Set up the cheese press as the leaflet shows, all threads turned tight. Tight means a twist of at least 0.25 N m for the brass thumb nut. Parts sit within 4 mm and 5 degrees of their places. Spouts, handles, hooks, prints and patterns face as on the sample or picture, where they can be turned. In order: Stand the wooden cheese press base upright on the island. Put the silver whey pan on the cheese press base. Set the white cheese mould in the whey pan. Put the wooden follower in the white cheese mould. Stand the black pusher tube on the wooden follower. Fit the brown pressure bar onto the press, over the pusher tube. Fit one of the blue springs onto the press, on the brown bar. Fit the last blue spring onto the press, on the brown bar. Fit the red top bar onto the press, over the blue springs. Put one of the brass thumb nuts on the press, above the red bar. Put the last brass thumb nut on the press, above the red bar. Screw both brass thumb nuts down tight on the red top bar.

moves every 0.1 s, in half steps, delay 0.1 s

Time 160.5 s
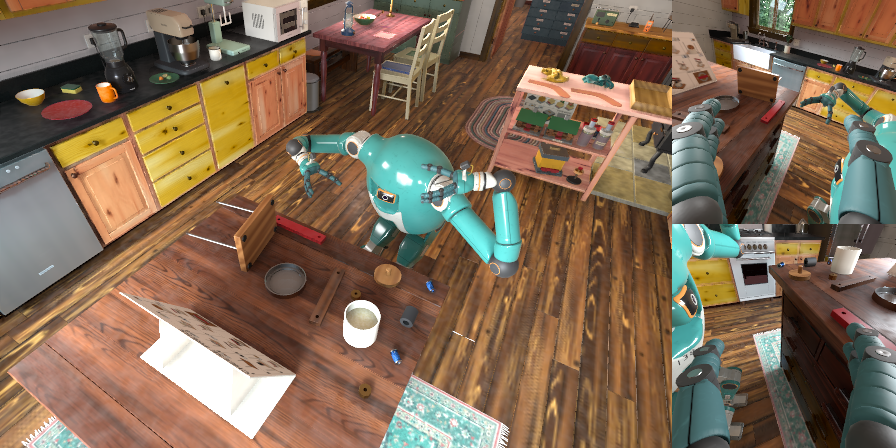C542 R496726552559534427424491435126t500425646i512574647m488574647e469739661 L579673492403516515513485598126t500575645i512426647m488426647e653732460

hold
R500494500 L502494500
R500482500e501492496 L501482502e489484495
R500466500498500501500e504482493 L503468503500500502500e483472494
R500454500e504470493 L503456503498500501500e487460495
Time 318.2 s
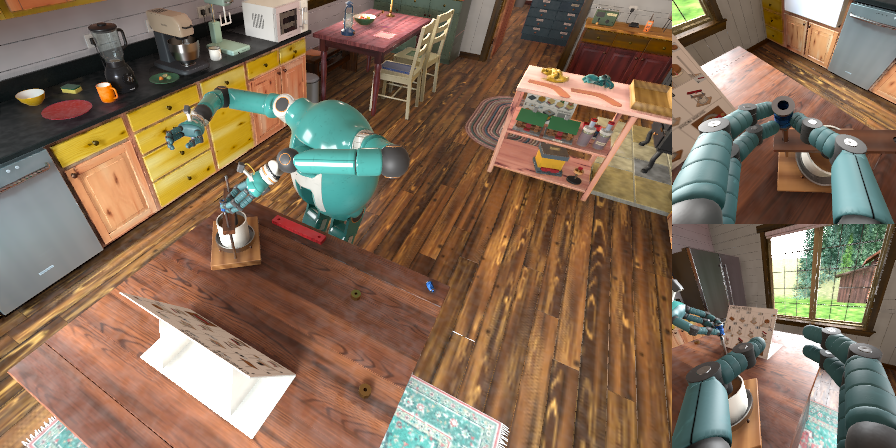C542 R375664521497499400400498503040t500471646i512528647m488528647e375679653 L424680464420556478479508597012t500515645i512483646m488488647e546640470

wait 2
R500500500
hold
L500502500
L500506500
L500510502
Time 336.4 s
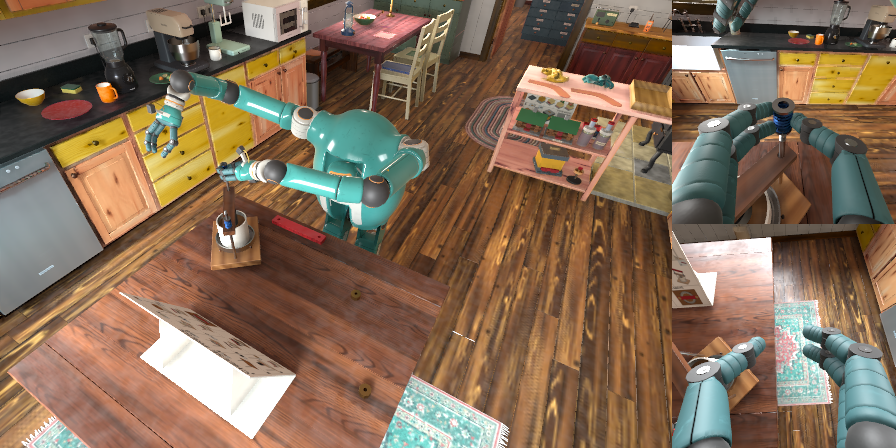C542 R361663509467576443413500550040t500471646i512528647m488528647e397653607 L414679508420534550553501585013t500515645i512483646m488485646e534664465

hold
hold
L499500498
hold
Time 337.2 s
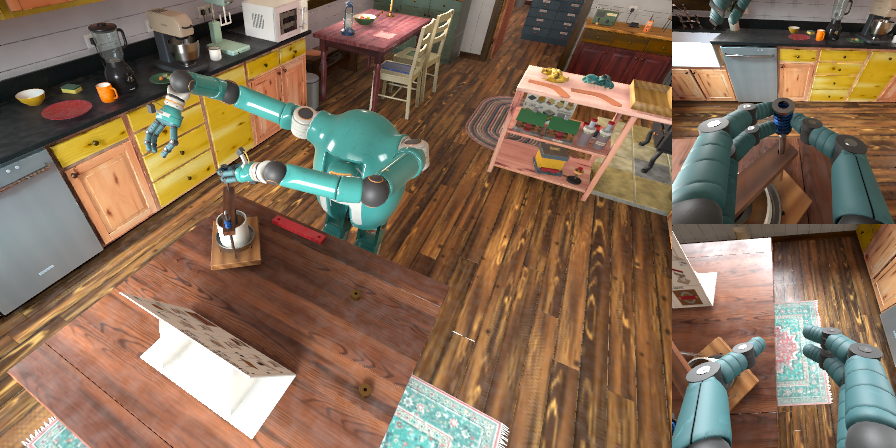C542 R361663509467576443413500550040t500471646i512528647m488528647e397653607 L414680508420535550553501585013t500515645i512483646m488485646e534664465

L500510502
L500510502
L502512500
L502512499
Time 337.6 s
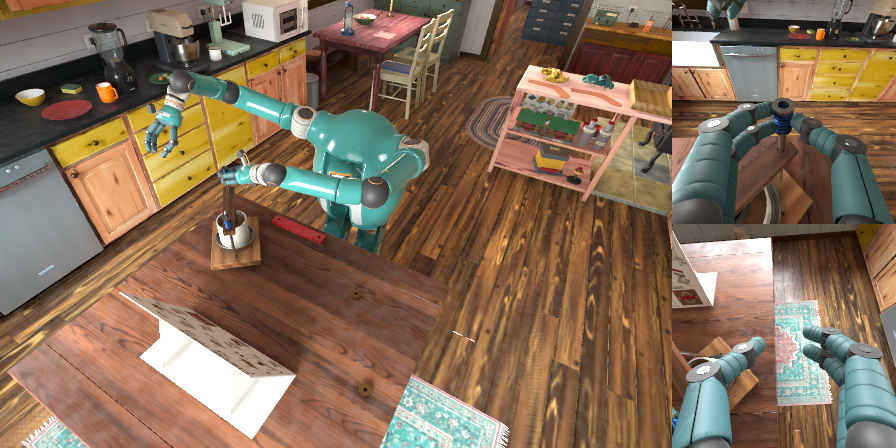C542 R361663509467576443413500550040t500471646i512528647m488528647e397653607 L414683508420535550553501584013t500515645i512483646m488485646e534665465

L500510498
L498510500
L500512500
L500512500
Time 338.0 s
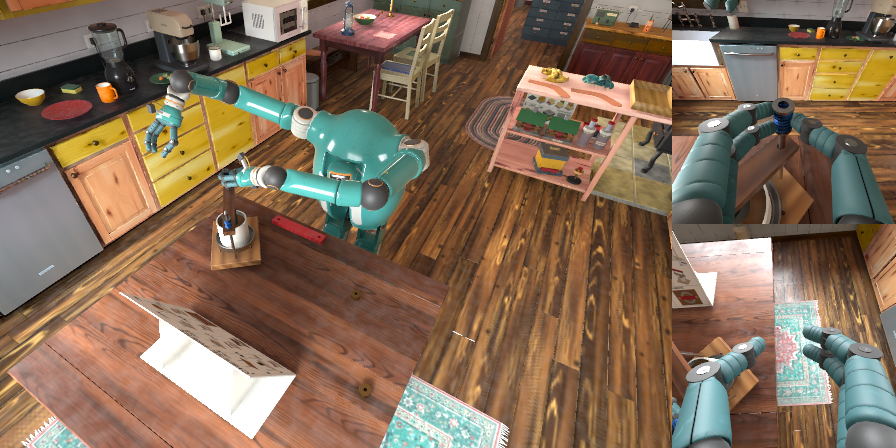C542 R361663509467576443413500550040t500471646i512528647m488528647e397653607 L414686508420535550554501584013t500515645i512483646m488485646e534667465

L500510498
L500510500
L500512500
L500512500
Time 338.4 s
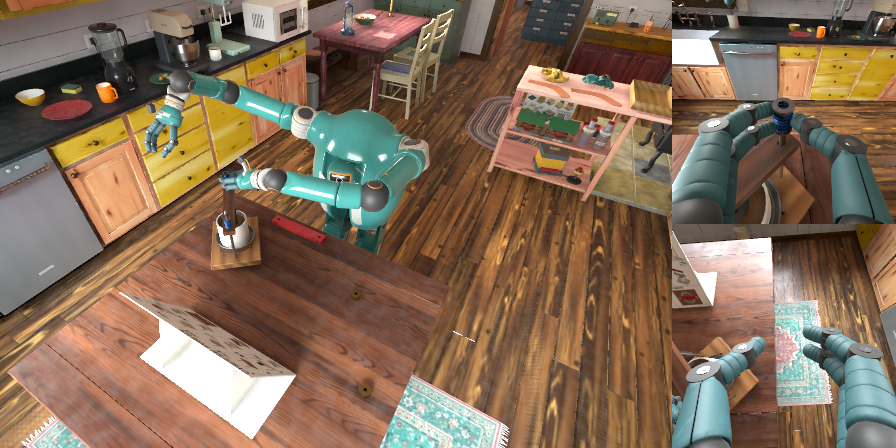C542 R361663509467576443413500550040t500471646i512528647m488528647e397653607 L414688508420535550553501584013t500515645i512483646m488485646e534668465

L500512500
L500512500
L500512500
L500510500
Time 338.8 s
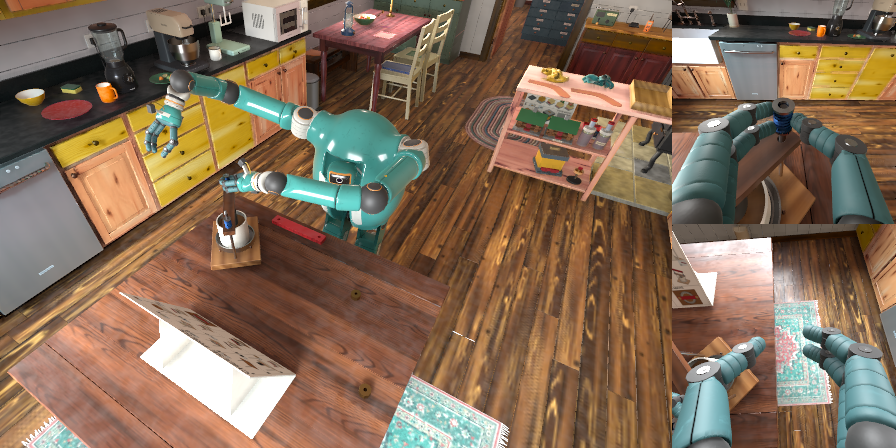C542 R361663509467576443413500550040t500471646i512528647m488528647e397653607 L414690508420535550553501585013t500515645i512483646m488485646e534670465

L500510500
L500512500
L500512500
L500512500
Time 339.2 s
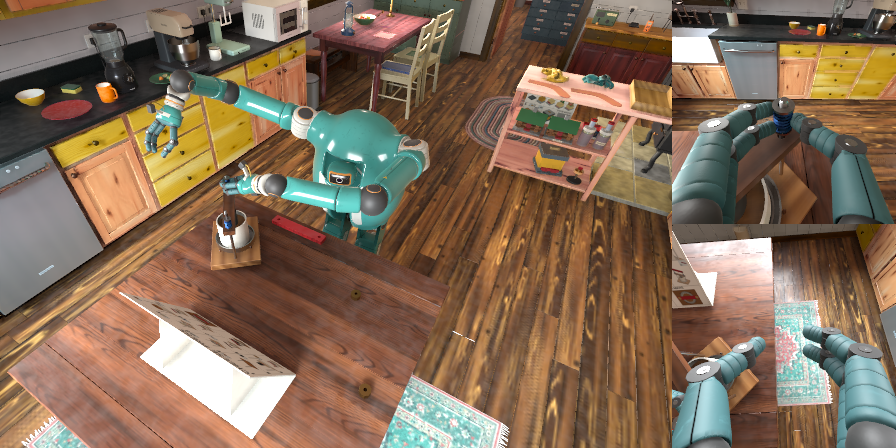C542 R361663509467576443413500550040t500471646i512528647m488528647e397653607 L414693508420535550554501584013t500515645i512483646m488485646e534671465

L500512500
L500512500
L500510500
L500510500
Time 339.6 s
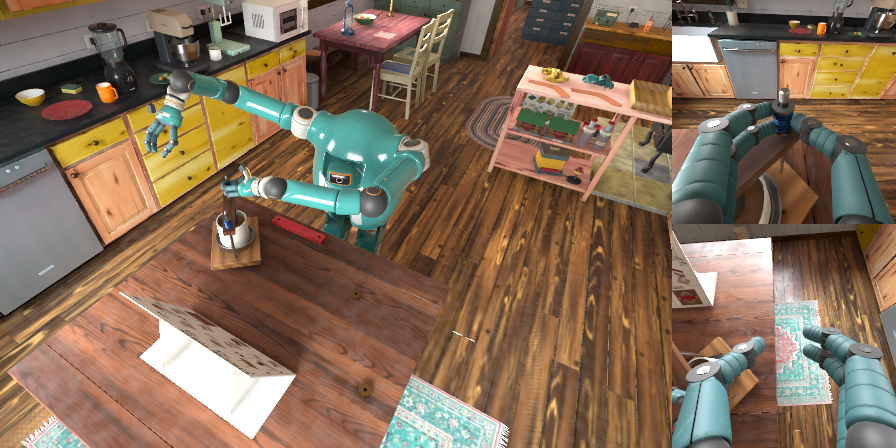C542 R361663509467576443413500550040t500471646i512528647m488528647e397653607 L414695508420535550554501584013t500515645i512483646m488485646e534673464

L500510500
L500512500
L500512498
hold
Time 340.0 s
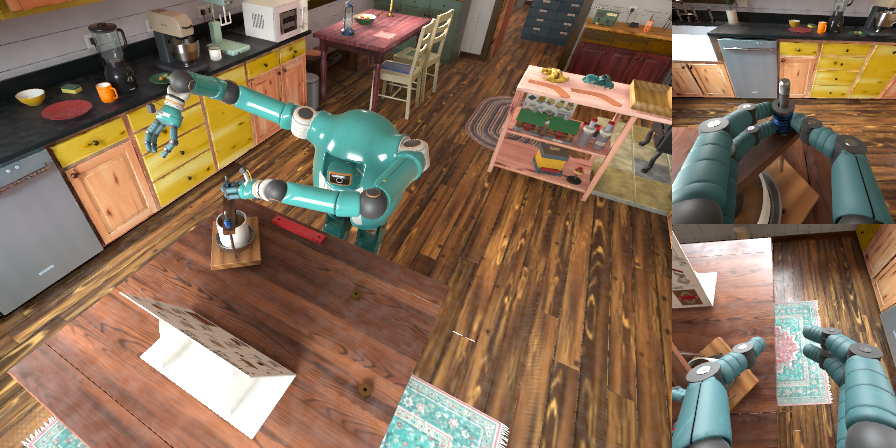C542 R361663509467576443413500550040t500471646i512528647m488528647e397653607 L414698508420534550554501584013t500515645i512483646m488485646e534675464

Lt500473485i500524488m500524488
L500500500t500478489i500520491m500520491
Lt500479491i500519492m500519492
Rt500496500i500504500m500504500 Lt500484493i500514494m500514494
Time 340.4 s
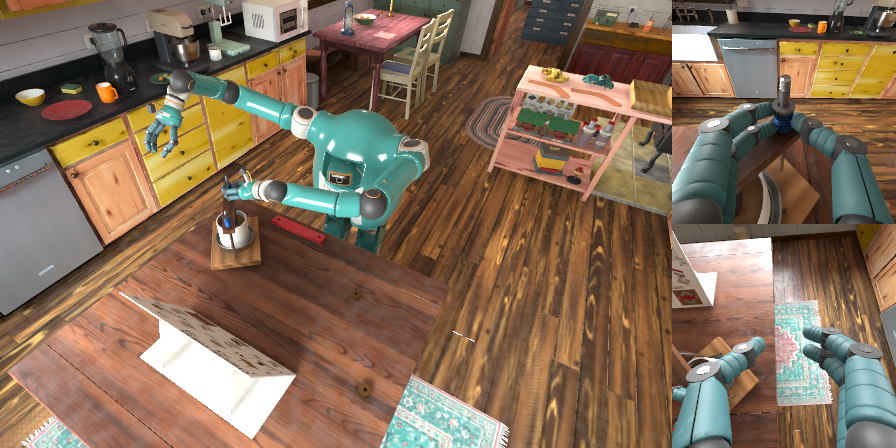C542 R361663509467576443413500550040t500471646i512528647m488528647e397653607 L414698508420535550553501584014t500515645i512483646m488485646e534676464

Rt500488500i500512500m500512500 Lt500494498i500505499m500505499
Rm500511500 Lt500500499i500499500m500499500
Lt500501499i500498500m500498500
Lt500502499i500497500m500497500
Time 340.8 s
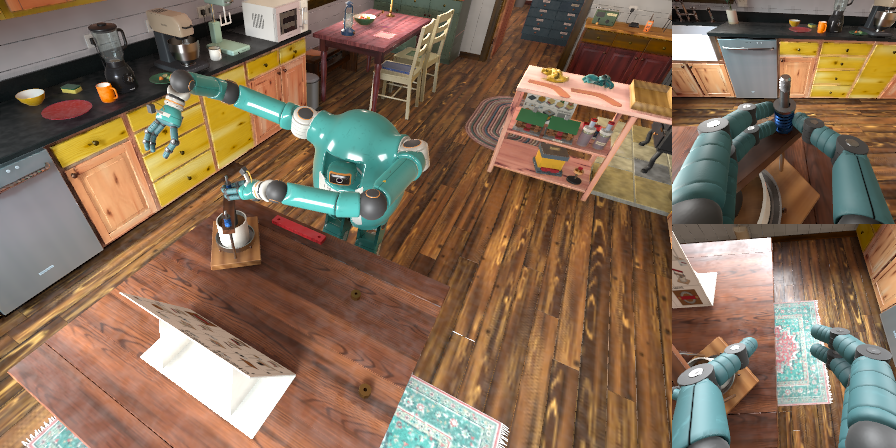C542 R361663509467576443413500550059t500461646i512537647m488538647e397653607 L414698508420535550554501584017t500518645i512482646m488484646e534676464

Lt500503500i500496500m500496500
Lt500508500i500492500m500491500
Li500495500m500490500
Lm500490500
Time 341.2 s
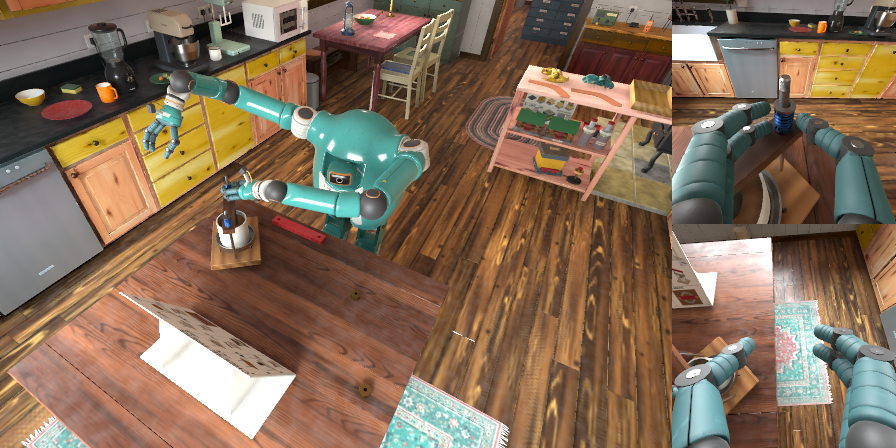C542 R361663509467576443413500550063t500460646i512539647m488539647e397653607 L414698508420535550554501584028t500523645i512476646m488479646e534676464

hold
Lm500496501
hold
R502500500 Lm500499501
R514500501504496501500 Lm500501500
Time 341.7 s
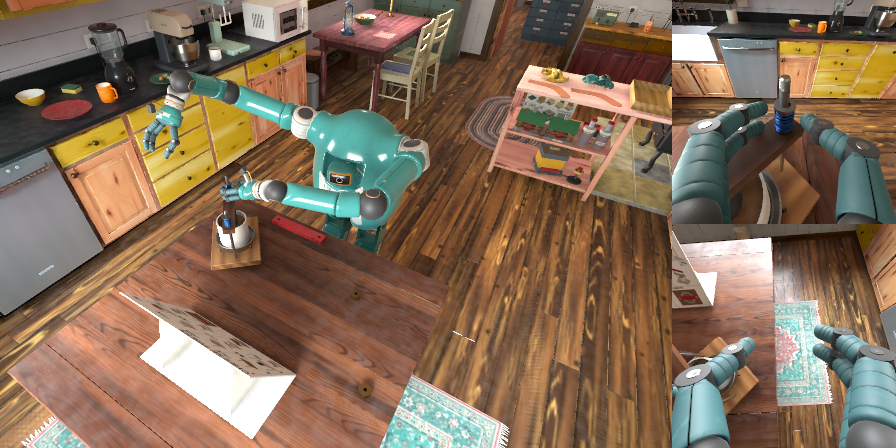C542 R361663509467576443413500550063t500459646i512539647m488539647e397653607 L414698508420535550554501584036t500526645i512475646m488471647e534676464

R531502501507492504500 L502500499
R556506499513484505500 L512492494m500502500
R576508499517478506500 L524482485m500502500
R595508497521472507500 L541468473499496496500m500503500e542456479
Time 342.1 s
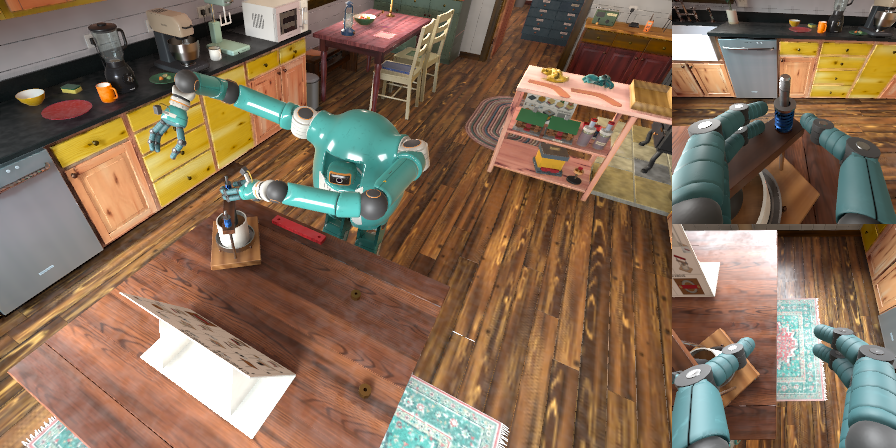C542 R370664509470579446409494542063t500459646i512539647m488539647e397653607 L416697507420535550554501584035t500526645i512475646m488472647e537674463

R603510497523470507500 L557460460500490492500e559430477
R607510498523468507500 L568458448499482487500
R607512498523466505500 L571464441500476484500
R605516500523466505500 L573470435500474482500
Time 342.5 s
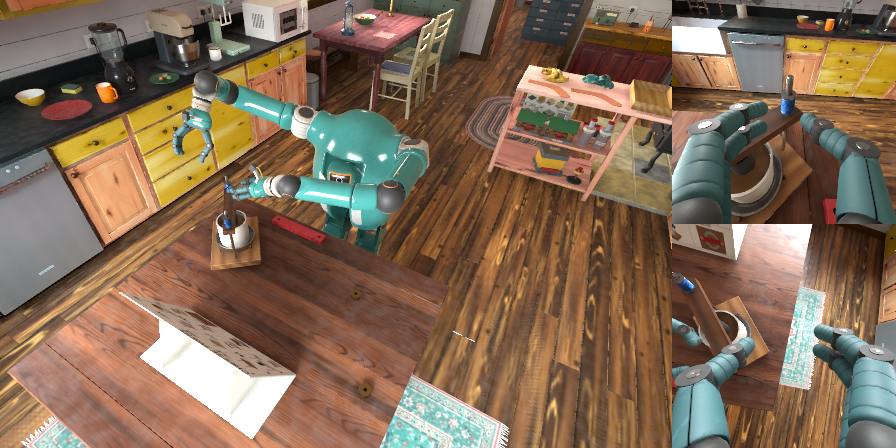C542 R390666509475584452404484521063t500459646i512539647m488539647e396652603 L426690499419539543547499588034t500526645i512475646m488474647e547661459

R603520497521466505500 L573474433500474482500
R603524497520466503500 L573476433500472482500
R603530499520464503500e501496451 L573476433500472482500
R601536499520464503500e502498449 L573474435500472484500
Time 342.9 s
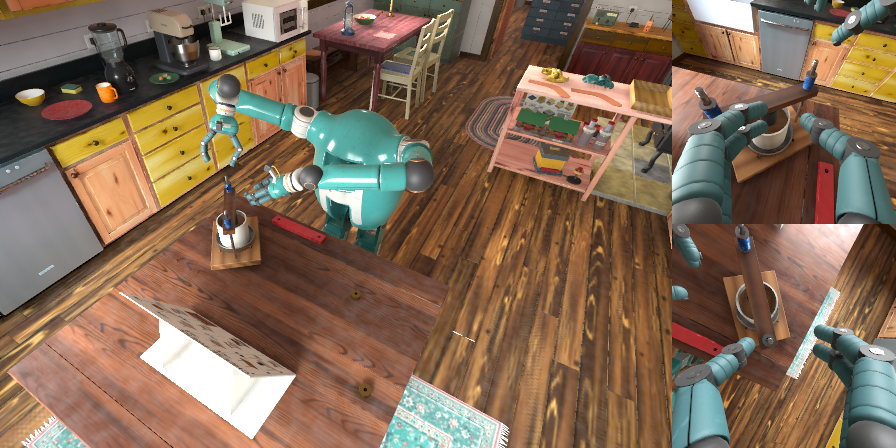C542 R413671509483591462403479493063t500459646i512539647m488539647e396651593 L442684483418550526527494596034t500526645i512475646m488475647e564642461

R599544498518464500500e503504443 L573474433499472485500
R593550499518464500500e505506442 L571474432499470485500
R589556498517464498500e506514440 L571476432499470485500e555452535
R585562497517464498500 L571474434499470487500e553458535
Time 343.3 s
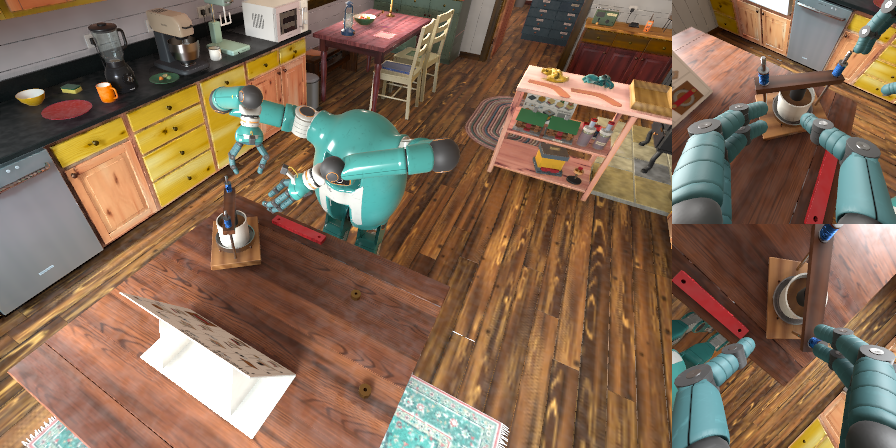C542 R437682509491596473410480460063t500459646i512539647m488539647e397653577 L460678466421561506501493600034t500526645i512475646m488475647e582627468

R581568498515462497500 L571476434498470489500e550470530
R576574499513462497500 L571476432498470489500e547474529
R574580499514462495500 L572478430498468489500
R568582497514462495500 L569474434496468491500
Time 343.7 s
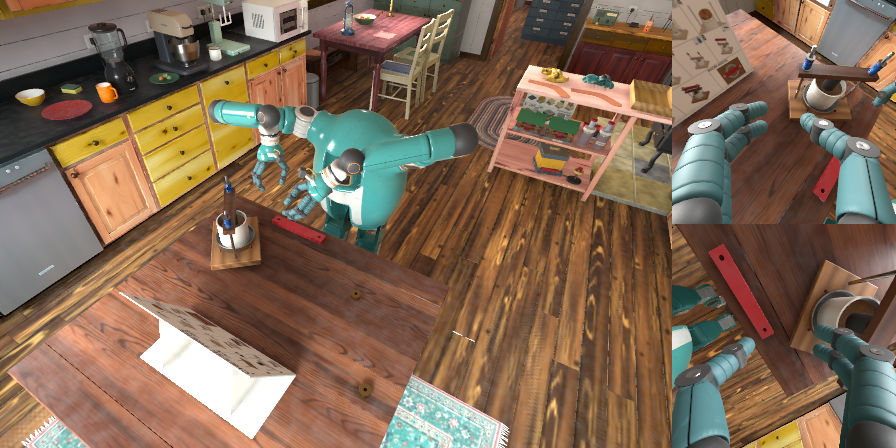C542 R453695510499598481423487437063t500459646i512539647m488539647e398658567 L475673453426566490481494598034t500526645i512475646m488475647e591622473

R564582498512462494500 L568474436496470491500
R555578501512466494500 L564478439497472493500
R543574500510470494500 L556482445497474495500
R527556498505482495500 L540486460497480495500e521502507
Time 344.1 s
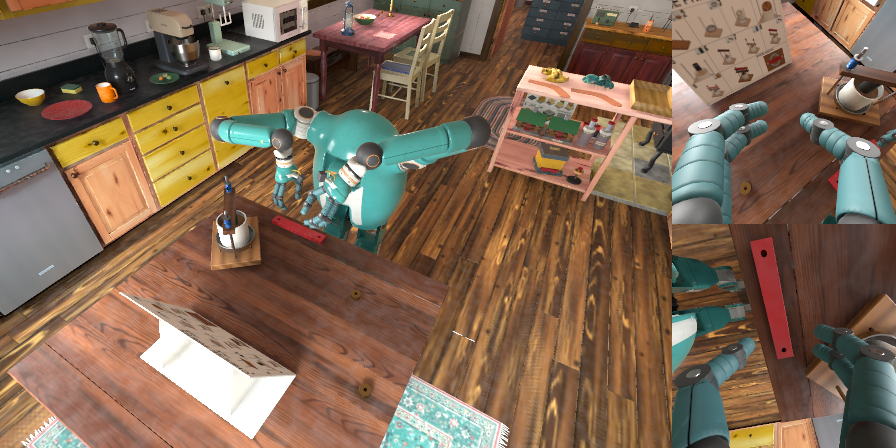C542 R467713510506599492443497418063t500459646i512539647m488539647e402668555 L490668438434570472459498591034t500526645i512475646m488475647e599620478

R513538499502492499500 L524490475499488498500
R504520499 L511496488
R500506500 L503500497500498498500
hold
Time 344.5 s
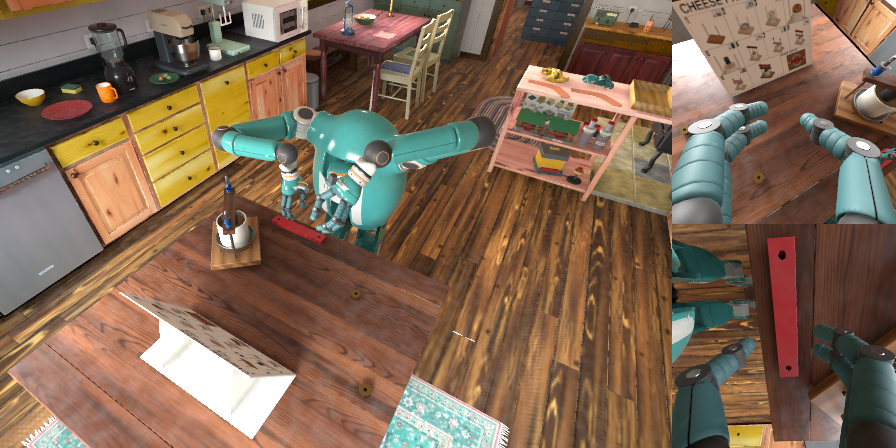C542 R471722509509599495451500413063t500459646i512539647m488539647e403674552 L496666431438570465450500586034t500526645i512475646m488475647e602621479

hold
hold
hold
R500498500
hold
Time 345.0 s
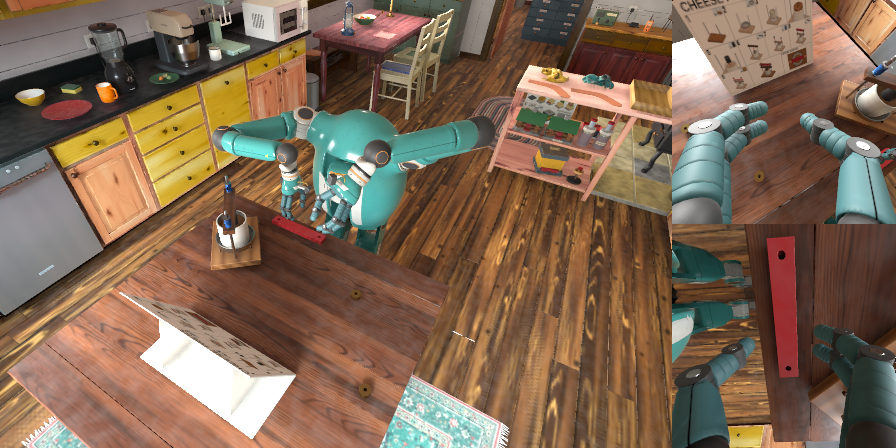C542 R471722510509599495451500413063t500459646i512539647m488539647e403674552 L496666431439571464449500586034t500526645i512475646m488475647e602621479

R500498500
hold
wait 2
R502512499t500505500i500495500m500495500
R505524497500498500500
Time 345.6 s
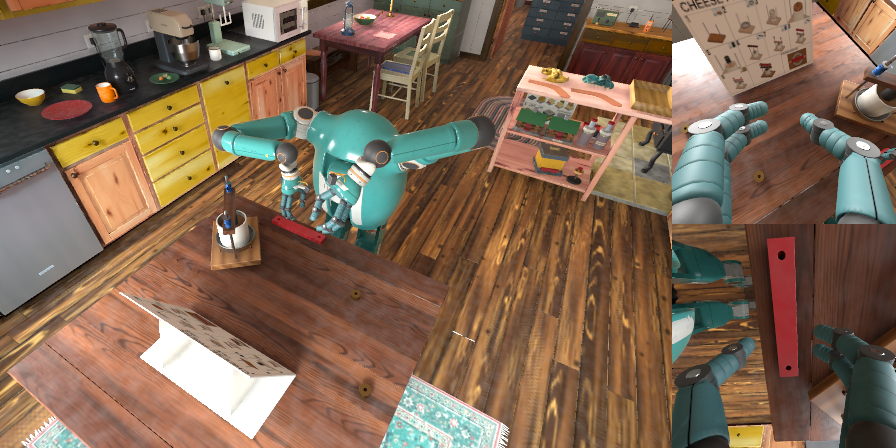C542 R471721510509599495451500413063t500459646i512539647m488539647e403674552 L496666431439571464449500586034t500526645i512475646m488475647e602621479

R505538495t500505500i500495500m500495500
R506548493500498500500t500508499i500494499m500494499
R505552495t500501500i500499500m500499500
R502548499
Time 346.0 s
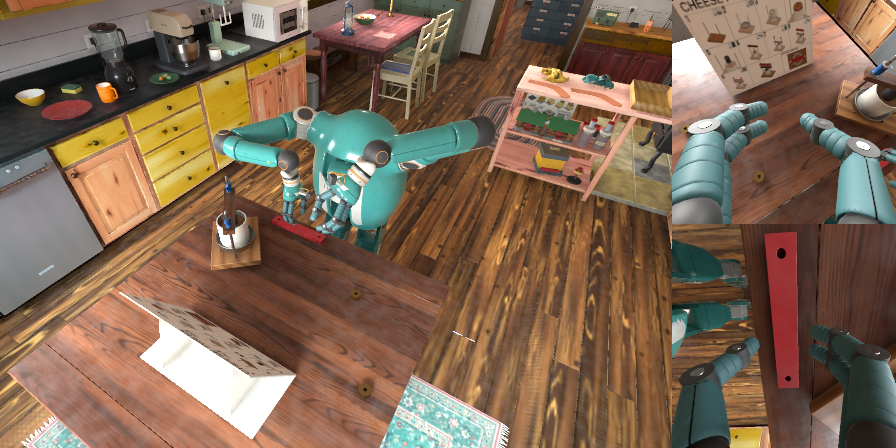C542 R472729508509599495452500412051t500466645i512534646m488534647e404679551 L496666431439571464449500586034t500526645i512475646m488475647e602621479

R502542499m500501500
R500534500
R500526500
R500522500
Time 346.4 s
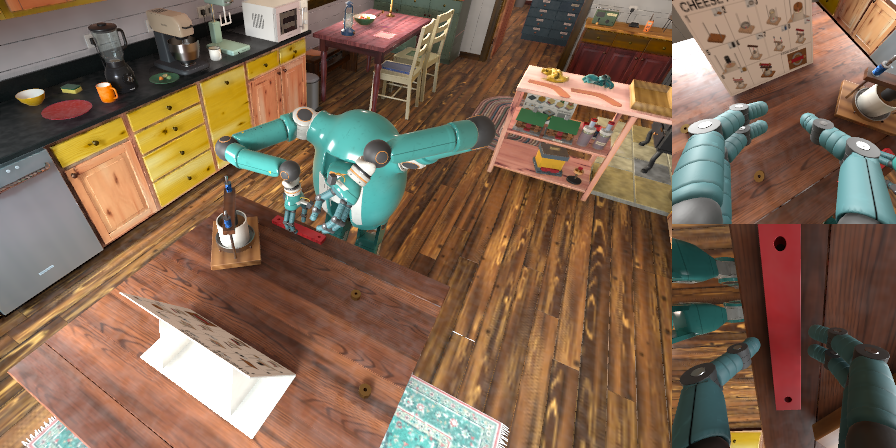C542 R473739508509599495452500412051t500465646i512534647m488534646e404685551 L496666431439571464449500586034t500526645i512475646m488475647e602620479

R500512500
hold
hold
R500500500t500504500i500496500m500496500
Rt500505500i500495500m500495500
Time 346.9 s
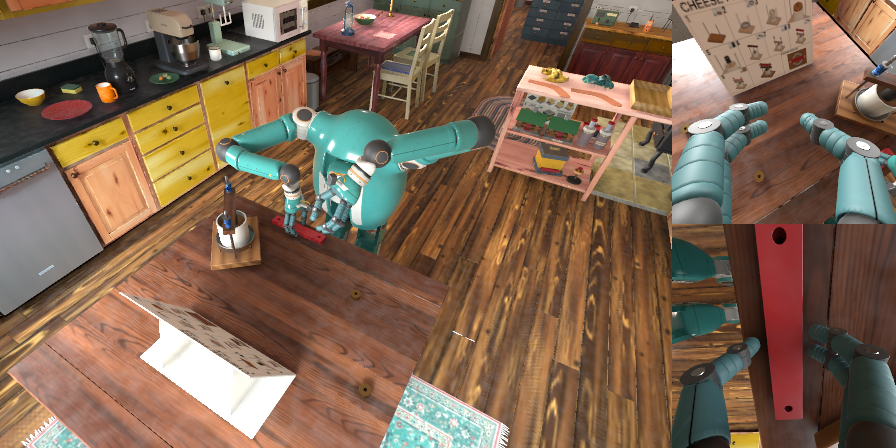C542 R473741508509599495452500412051t500465646i512534647m488534646e404686551 L496666431439571464449500586034t500526645i512475646m488475647e602620479

Rt500505500i500495500
Rt500505500i500495500m500495500
Rt500505500i500495500m500495500
Rt500505500i500495500m500495500
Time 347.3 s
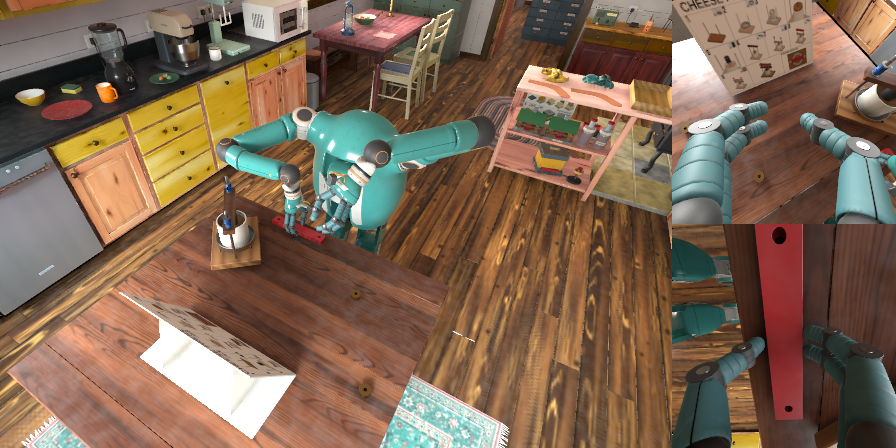C542 R473741508509599495452500412040t500471646i512528647m488528646e404686551 L496666431439571464449500586034t500526645i512475646m488475647e602621479

Rt500505500i500495500m500495500
Rt500501500i500499500m500499500
Rt500513495i500490497m500491497
Rt500526489i500481493m500481493
Rt500534483i500473490m500473490
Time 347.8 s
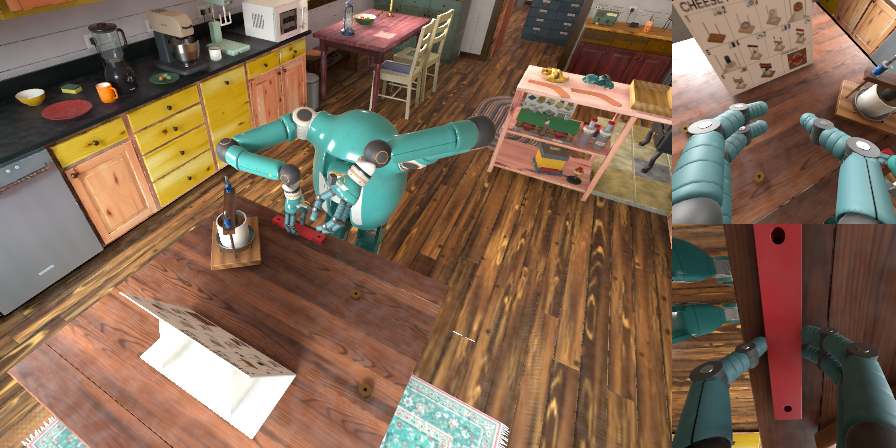C542 R473741508509599495452500412032t500475645i512525646m488525646e404686551 L496666431439571464449500586034t500526645i512475646m488475647e602621479

Ri500474490m500474490
Ri500473490m500473490
hold
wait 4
R500496500
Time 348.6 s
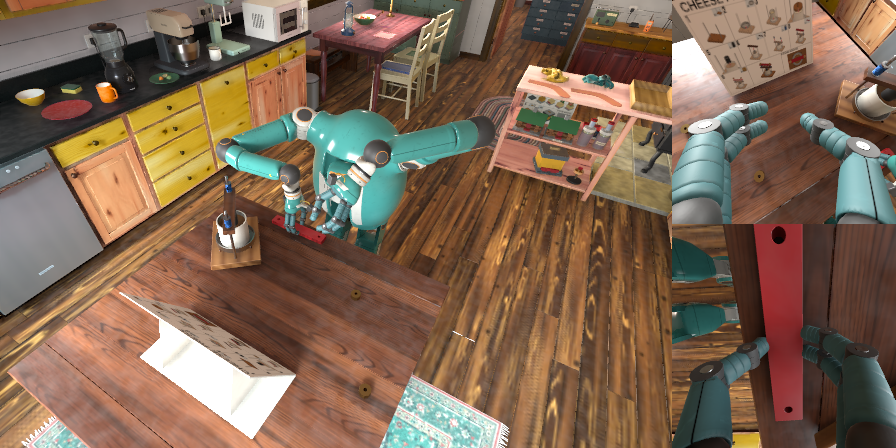C542 R473741508509599495452500412031t500476644i512524646m488524646e404686551 L496666431439571464449500586034t500526645i512475646m488475647e602621479

R500484500
R498466500
R491440496500508500500
R479420491500518500500
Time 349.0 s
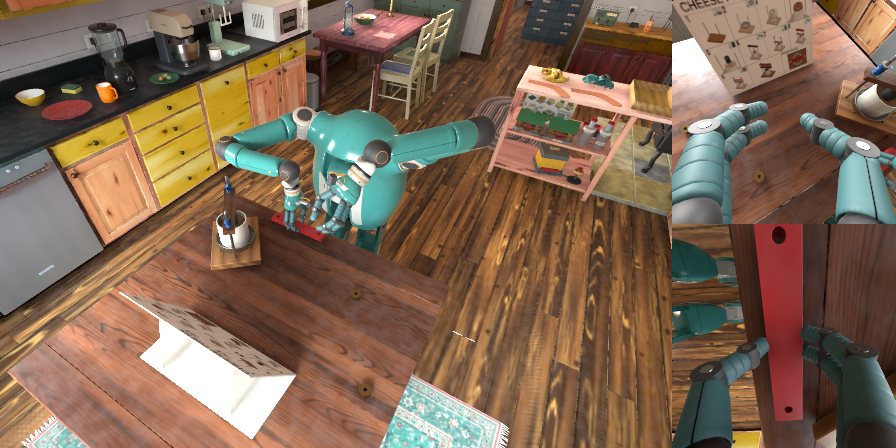C542 R472734508509599495450500413031t500476644i512524646m488524646e404682551 L496666431439571464449500586034t500526645i512475646m488475647e602621479

R463414483502526500500e490440516
R448416478502530500500
R438416473500532500500
R436420473500534500500 L500502500
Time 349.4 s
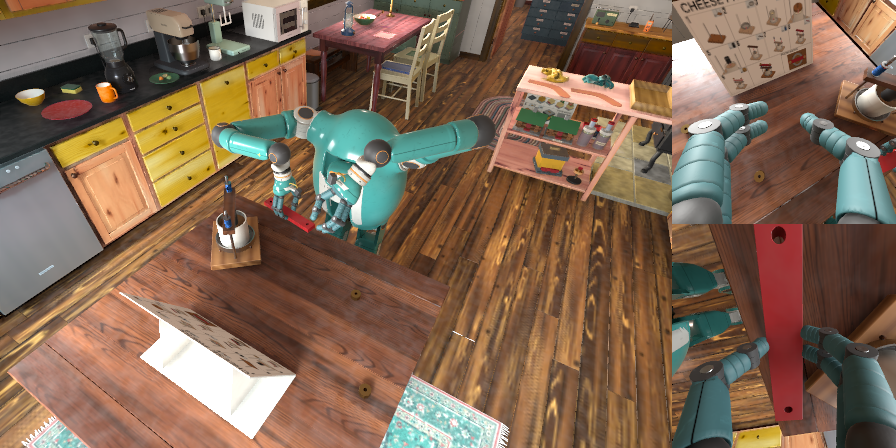C542 R462715503508599493433500426031t500476644i512524646m488524646e401670556 L496666431439571465449500586034t500526645i512475646m488475647e602620479

R436418473500534500500
R436418473500534500500
R436418473501534502500
R436418473500532502500
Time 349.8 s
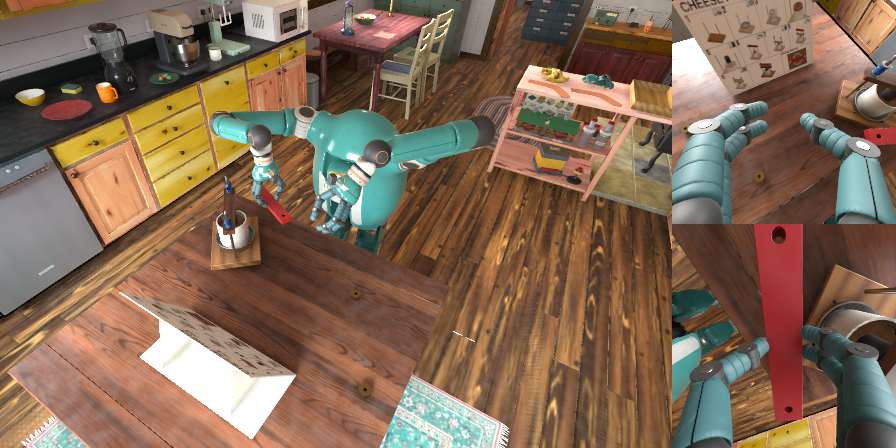C542 R449700498506600492418501443031t500476644i512524646m488524646e401663559 L496666431439571464449500586034t500526645i512475646m488475647e602620479

R436420473500532500500e508448510
R438422475500532500500e512436511
R442424476498530501500e516434510
R448432478498528501500e516450502
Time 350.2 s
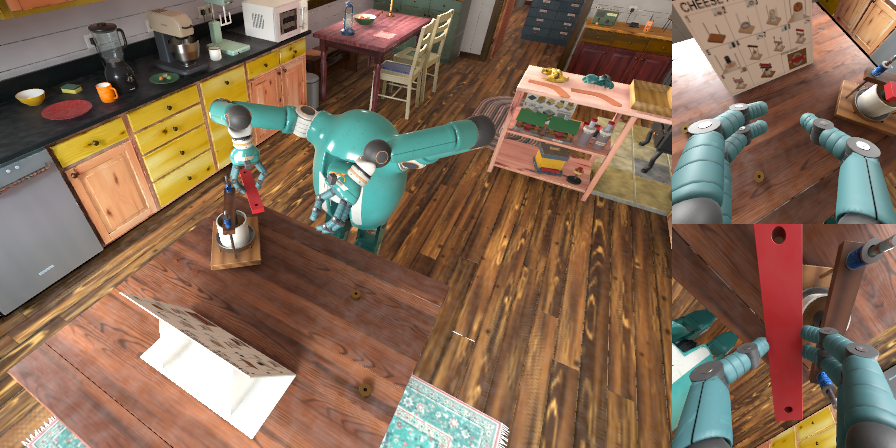C542 R435682492504600491406500465031t500476644i512524646m488524646e403652561 L496666431439571464449500586034t500526645i512475646m488475647e602620479

R463450483500520500500e515468497
R478472491500512500500e511480498
R489484495e505486503
hold
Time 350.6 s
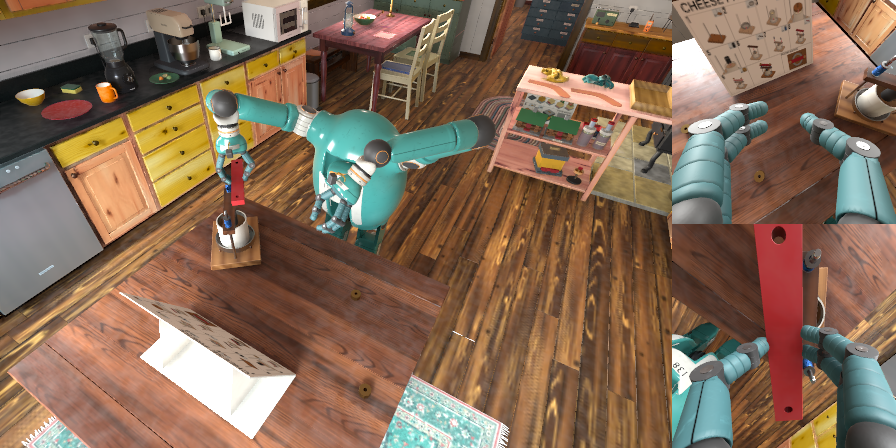C542 R428672489503599490402500478031t500476644i512524646m488524646e406644561 L496666431439571464449500586034t500526645i512475646m488475647e602620479

hold
hold
R484502496
R469508493
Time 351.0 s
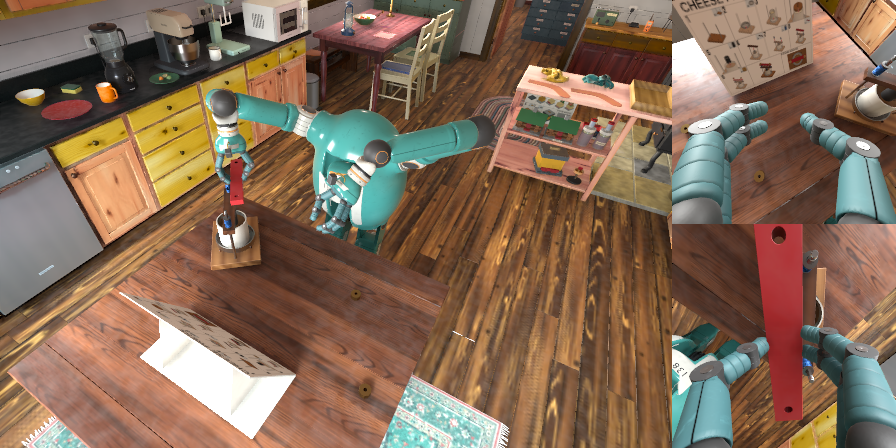C542 R428672489502599490403500478031t500476644i512524646m488524646e406643561 L496666431439571464449500586034t500526645i512475646m488475647e602620479

R455518490502500500500
R451524489
R467528492
R488528497500500502500
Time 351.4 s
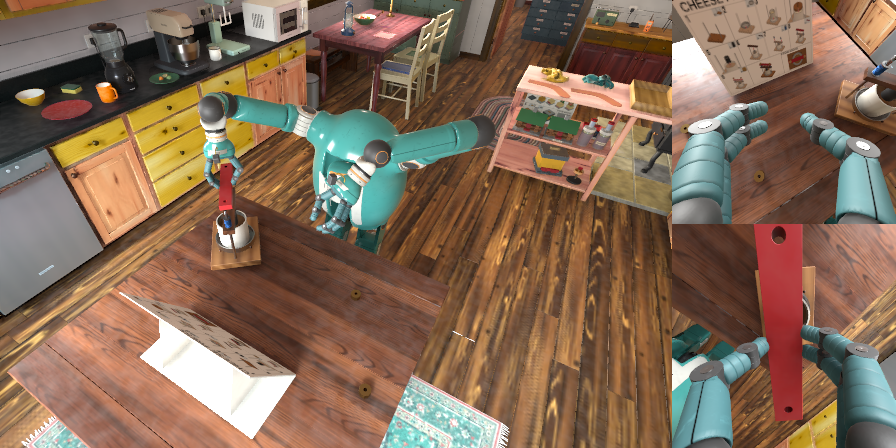C542 R418677487502600491402500478031t500476644i512524646m488524646e405645561 L496666431439571464449500586034t500526645i512475646m488475647e602620479

R500518500
hold
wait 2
R500502500t500531485i500472489m500473489
R500506500
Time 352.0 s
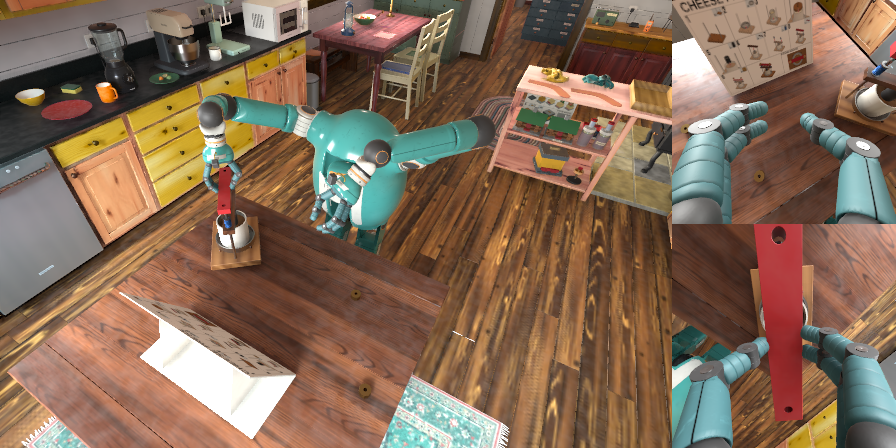C542 R418680486502600491403500478031t500476644i512524646m488524646e404647561 L496666431439571464449500586034t500526645i512475646m488475647e602620479

R500508500
R500508500
R500510500
R500510500
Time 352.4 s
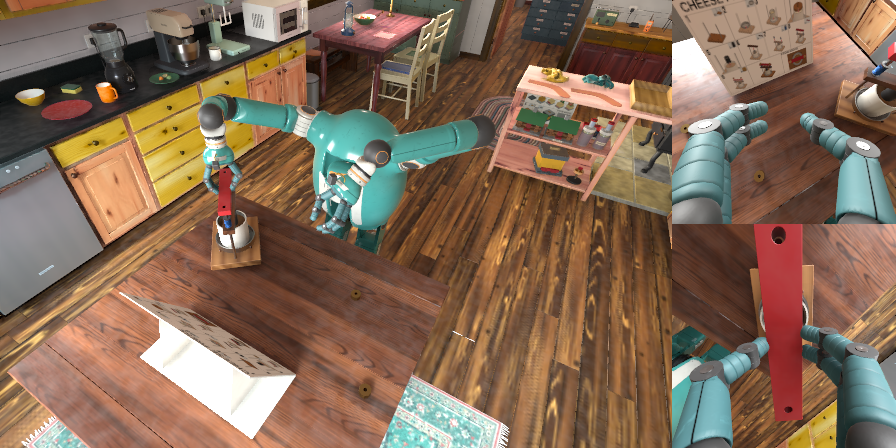C542 R418681486502600491403499478031t500476644i512524646m488524646e404648561 L496666431439571464449500586034t500526645i512475646m488475647e602620479

R500510500
R500510500
R500510502
R500510500
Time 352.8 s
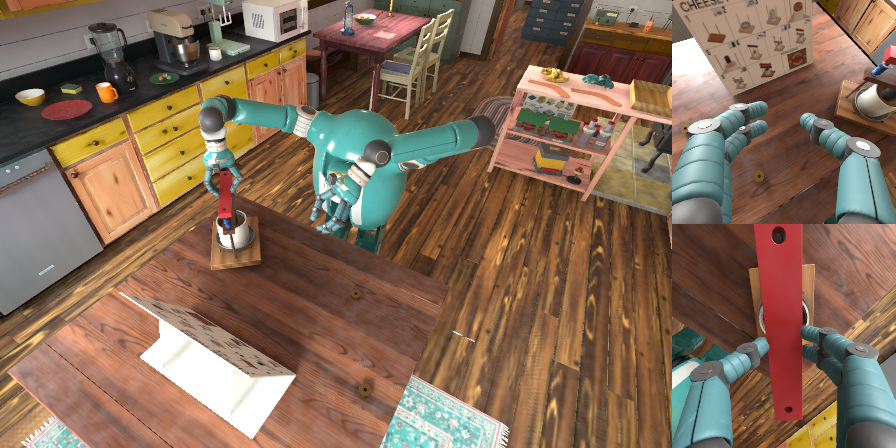C542 R418684486502600491403500478031t500476644i512524646m488524646e403649562 L496666431439571464449500586034t500526645i512475646m488475647e602620479

R500510500
R500510500
R500508500
R500510500
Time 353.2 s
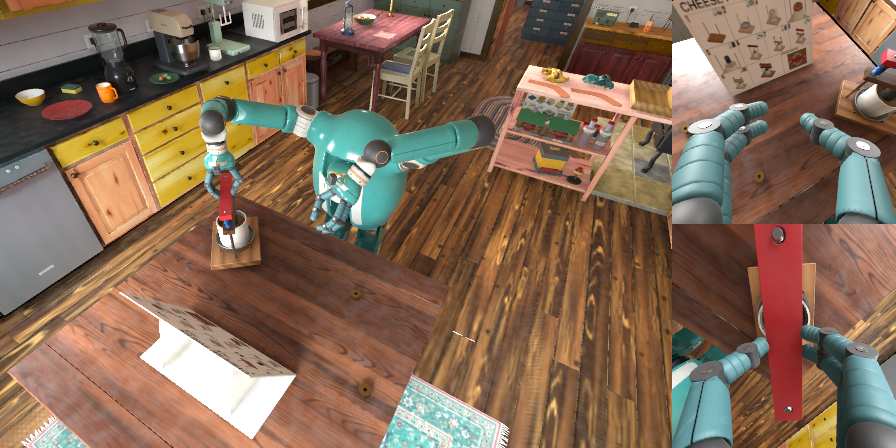C542 R418686486502600491403499478031t500476644i512524646m488524646e402650562 L496666431439571464449500586034t500526645i512475646m488475647e602620479

R500510500
R500508500
R500504500
hold
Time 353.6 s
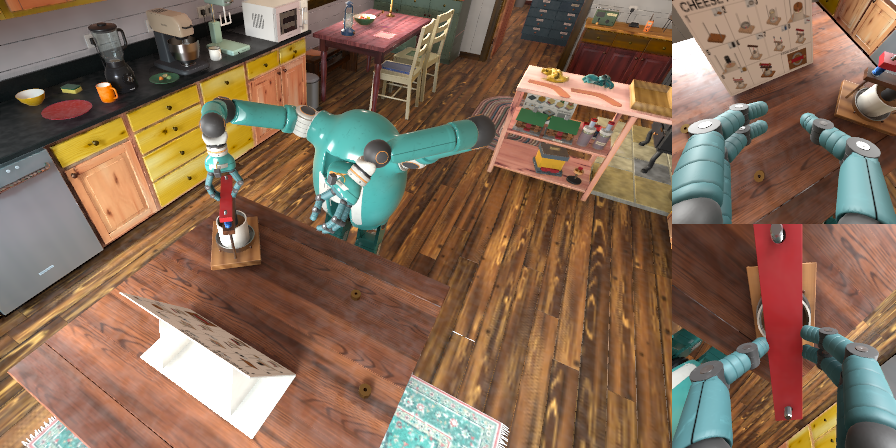C542 R418688486502600491403499478031t500476644i512524646m488524646e402651562 L496666431439571464449500586034t500526645i512475646m488475647e602620479

hold
R500504500t500517495i500485496m500486496 L502506499506494501500t500509501i500490501m500491500
Rt500501500i500499500m500499500 L506512499514484503500t500511501i500488501m500489500
Rt500499500i500501500m500501500 L512522501526472504500i500490500
Rt500498500i500503500m500503500 L516530502537462507500t500505500e499506494
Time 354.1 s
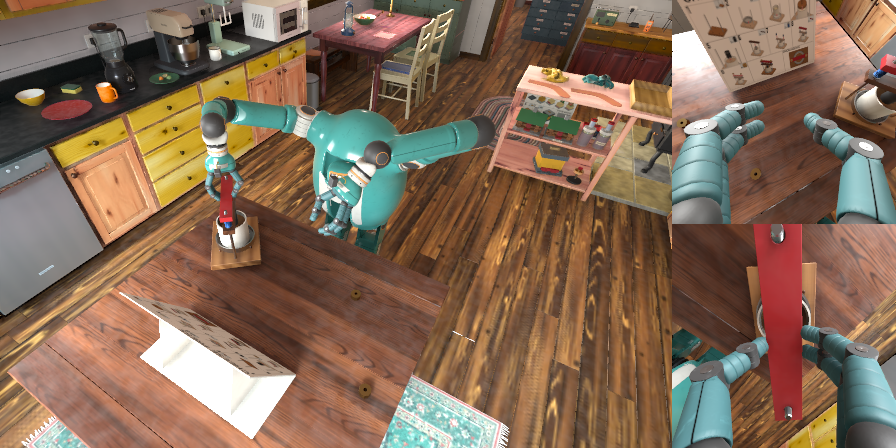C542 R418688486501600491403499478032t500475645i512525646m488525646e402651562 L497667431440572465445495583047t500533646i512468647m488469647e602620479

Rt500497500i500503500m500503500 L518536500541454508500e502512490
R500500500t500493500i500507500m500507500 L521538499544450506500e497506493
R500486500t500493500 L520540501544448506500e491498496
R500468502498500500500 L520536503542446506500e493500496
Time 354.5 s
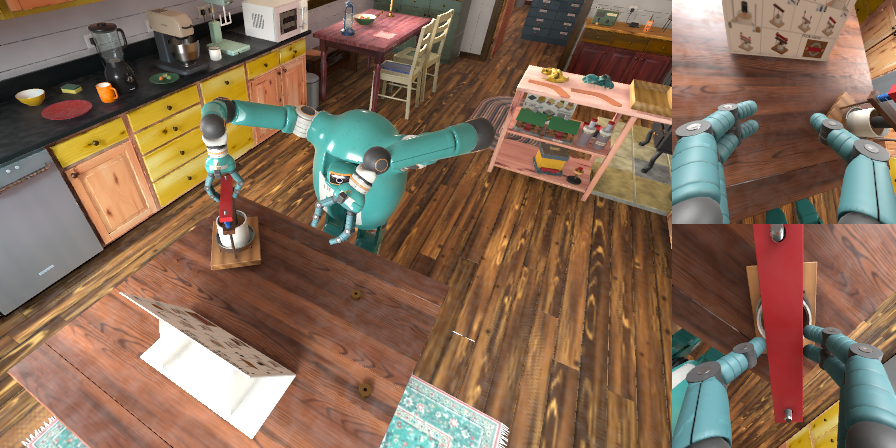C542 R418688486502600491403500478043t500470645i512530646m488530646e402651562 L502676431449580470420468550056t500538646i512464646m488464647e601621477

R501456504492502498500 L522540501540446503500e494508490
R505446505484506498500 L521542499538444503500
R521444505466512498500e487480555 L518538500536442502500
R541454510451516497500 L520538503534442502500e492506492
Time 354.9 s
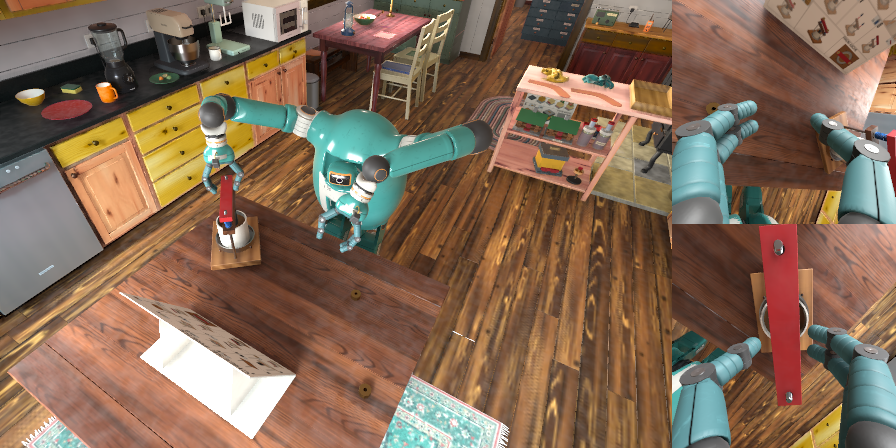C542 R418679487502599485402499480050t500466645i512533646m488533646e402648565 L506684432457587474410458508057t500538646i512464646m488464647e600622476

R553462512446516496500 L520538503533442501500e493514486
R557468509446516494500 L522540501533440499500
R552472506452512493500 L521540499531438499500e486508489
R542478506461510493500 L521540499530438497500e484508488
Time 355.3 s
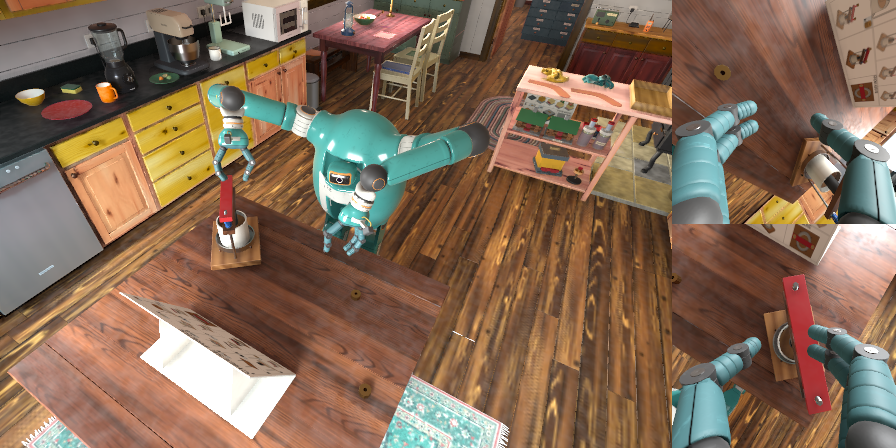C542 R429670488500585448400496493050t500466645i512533646m488533646e398647582 L511693432467592480418461458057t500538646i512464646m488464647e597624474

R530484505471506493500 L520540501528438496500e487512487
R520486503482504496500 L518536500526438496500e490510489
R510496502492502498500 L520542501524436495500e484510488
L521544499522436493500e487516485
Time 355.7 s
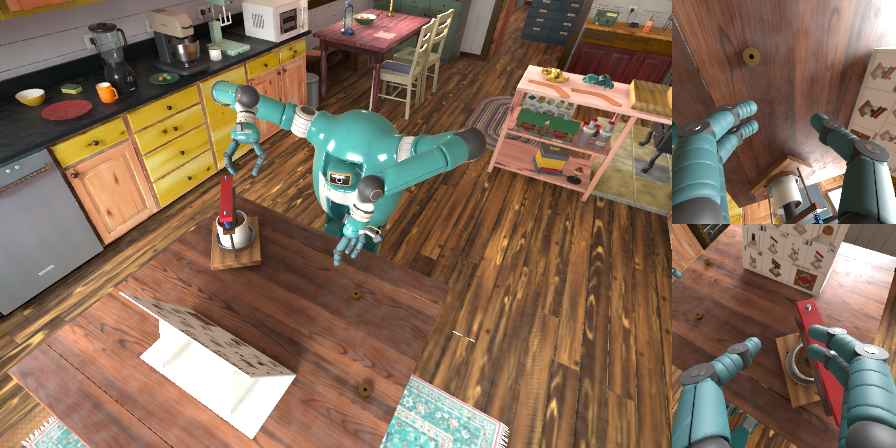C542 R436666489500571430400499500050t500466645i512533646m488533646e397647590 L515701432477596486447476419057t500538646i512464646m488464647e595626471

L518538500520436492500e487514487
L520540501518434492500e482508490
R500500500 L520538501517434490500e485516486
L518540500515436489500
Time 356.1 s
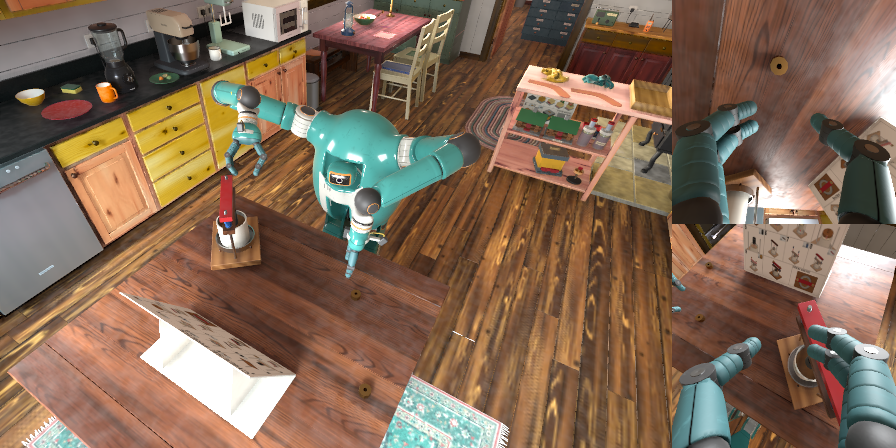C542 R436666489500571429400499500050t500466645i512533646m488533646e397647590 L520710433488599493492492401057t500538646i512464646m488464647e591629469

L516538500513438489500e483518486
L515538499511444490500e487520485
L508534500506464493500e489518487
L506530501503482497500
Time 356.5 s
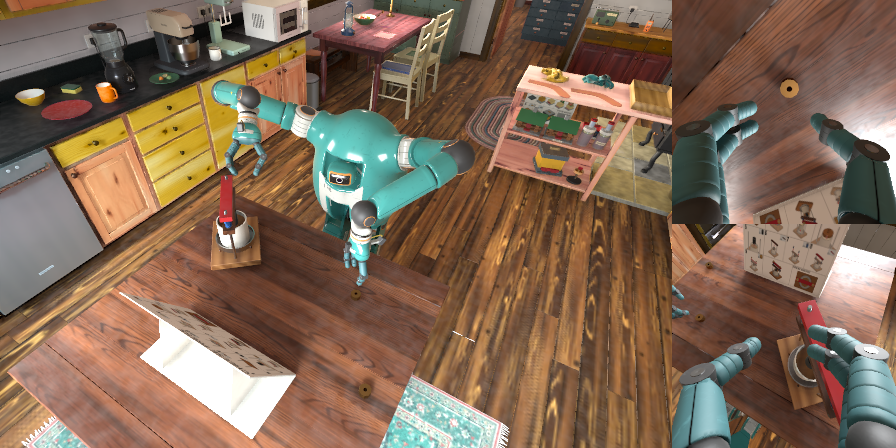C542 R436666488500571429400499500050t500466645i512533646m488533646e397647590 L524719433498600499537500407057t500538646i512464646m488464647e588633465

L502512500
L502508500500498498500
hold
hold
